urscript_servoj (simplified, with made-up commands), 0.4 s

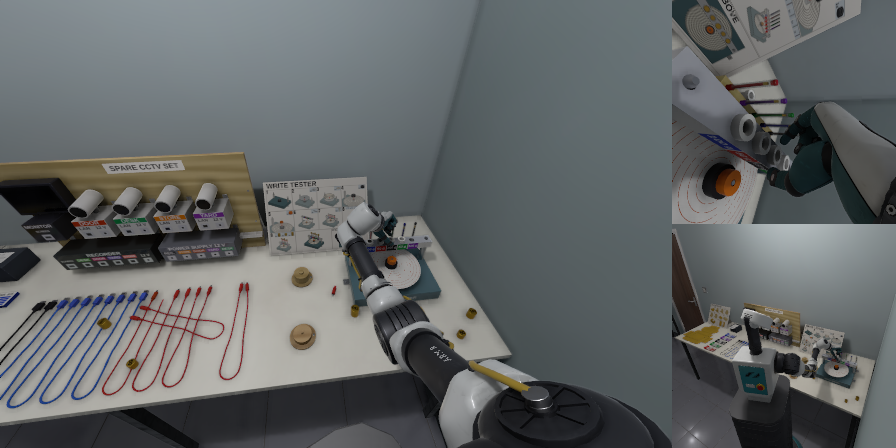R joints 38 15 59 -33 -72 14, 559 -505 165, -29 -53 -80, 87 -50 1, 20, tips 15 22 125, 15 71 125, 7 44 74, -10 41 65, -21 39 59. Torso joints 423. Base. Camera 72 -44 738, 70 -35 -62, -45 -89 0
servoj([0.6560, 0.2625, 1.0257, -0.5829, -1.2600, 0.2446])
rq_move(201)
set_thumb([0.015, 0.022, 0.125])
set_index([0.015, 0.071, 0.125])
set_middle([0.007, 0.044, 0.074])
set_ring([-0.010, 0.041, 0.065])
set_little([-0.021, 0.039, 0.059])
set_torso([0.423])
set_base([0.000, 0.000, 0.0000])

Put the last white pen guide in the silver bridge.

servoj([0.6218, 0.3463, 1.2284, -0.2569, -1.3247, -0.0036])
rq_move(198)
set_thumb([0.015, 0.021, 0.125])
set_middle([0.007, 0.044, 0.075])
set_ring([-0.010, 0.040, 0.066])
set_little([-0.021, 0.040, 0.059])
